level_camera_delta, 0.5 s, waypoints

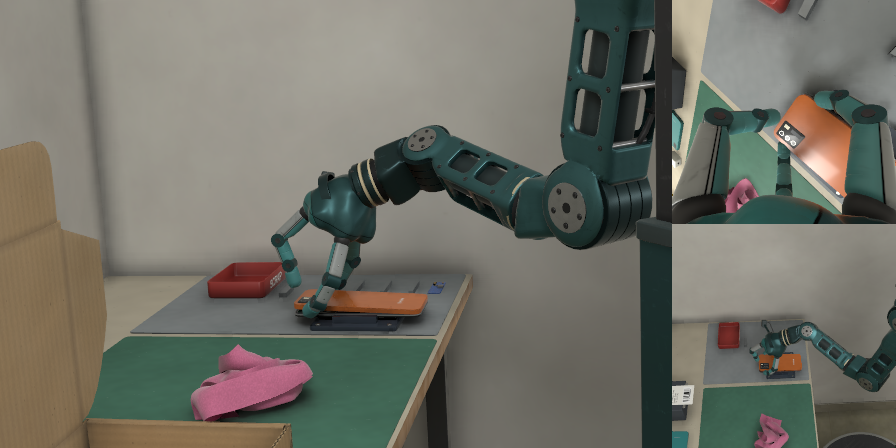R -65 356 1407, -49 87 11, 84 50 -20, 57, tips 0 -14 143, 42 24 152, -42 24 152. Base. Camera 395, -1 19 98, 100 6 0

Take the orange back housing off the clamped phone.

R500493500500500500485t500500500i455474479m544474480 B500500500
